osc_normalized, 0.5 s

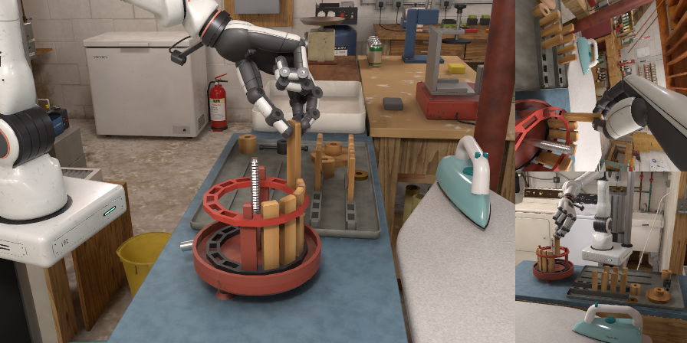R 681 7 271, 50 -35 -80, 63 77 6, 7, tips 22 52 176, 34 80 178, 9 81 177, -14 61 80, -31 60 72. Base. Camera 941 -816 538, -34 86 -38, 93 36 -2

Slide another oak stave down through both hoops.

[-0.004, 0.003, -0.168, 0.000, 0.000, 0.000, 1.00, 0.000, 0.000, 0.000, 0.000, 0.000, 0.000, 0.000, 0.000, 0.000, 0.000, 0.000, 0.000, 0.000, 0.000, 0.000, 0.000, 0.000, 0.000]
